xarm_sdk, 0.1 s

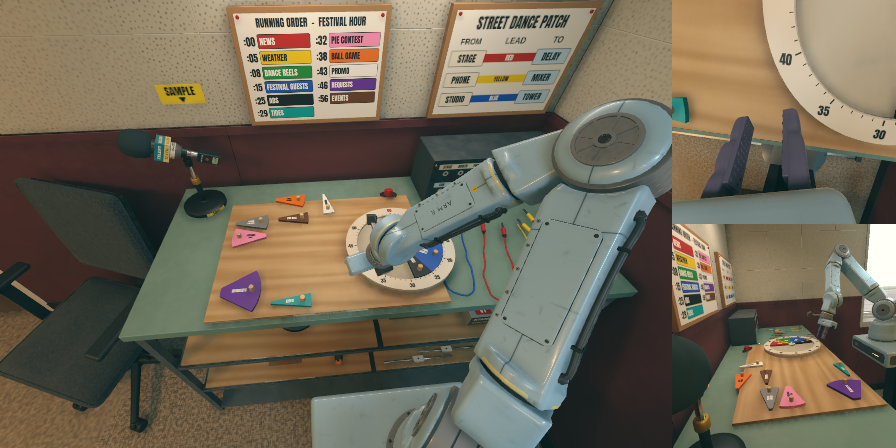R 454 49 114, 39 12 -91, 30 -95 0, 28. Camera 21 177 701, 71 -7 -71, -9 -100 0
arm.set_servo_cartesian([454.2, 49.1, 113.7, 179.8, -24.3, 17.6])
arm.set_gripper_position(336)

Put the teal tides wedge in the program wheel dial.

arm.set_servo_cartesian([446.3, 109.5, 111.7, 180.1, -23.8, 29.0])
